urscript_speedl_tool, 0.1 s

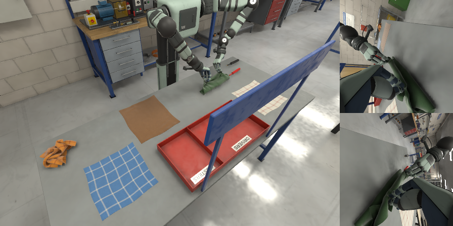R 240 702 990, 28 91 -29, 71 1 70, 0, tips 11 35 105, 19 45 106, 2 45 106, -11 38 102. L 348 699 1102, 29 91 -29, 70 0 71, 0, tips 10 -34 104, 18 -40 105, 5 -42 106, -11 -38 102. Base. Camera 770, -1 72 69, 100 1 0

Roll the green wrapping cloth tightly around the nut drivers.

speedl(in_tool([0.036, -0.002, 0.015, 0.05, -0.09, 0.00]), a=5) # right
rq_move(255) # right
set_thumb([0.000, 0.000, 0.000]) # right
set_index([0.000, 0.000, 0.000]) # right
set_middle([0.000, 0.000, 0.000]) # right
set_ring([0.000, 0.000, 0.000]) # right
speedl(in_tool([0.038, -0.005, 0.014, 0.04, -0.13, 0.03]), a=5) # left
rq_move(255) # left
set_thumb([0.000, 0.000, 0.000]) # left
set_index([0.000, 0.000, 0.000]) # left
set_middle([0.000, 0.000, 0.000]) # left
set_ring([0.000, 0.000, 0.000]) # left
set_base([0.000, 0.000, 0.00])
